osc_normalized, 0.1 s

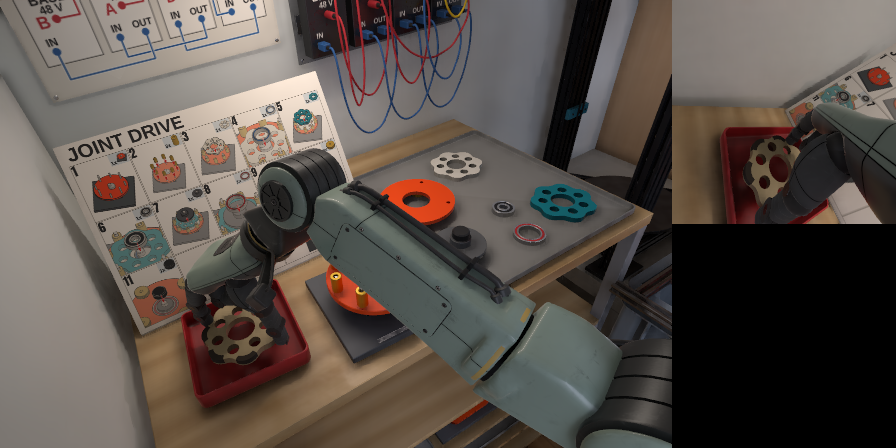R 569 251 49, 1 1 -100, 73 68 2, 69, tips 20 -5 149, 20 112 150, 8 54 75, -13 51 67. Base. Camera 155 265 504, 72 -31 -62, -48 -87 -11

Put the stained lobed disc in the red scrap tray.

[-0.001, 0.001, -0.052, 0.000, 0.000, 0.000, 0.06, 0.000, 0.000, 0.000, 0.000, 0.000, 0.000, 0.000, 0.000, 0.000, 0.000, 0.000, 0.000, 0.000, 0.000, 0.000]
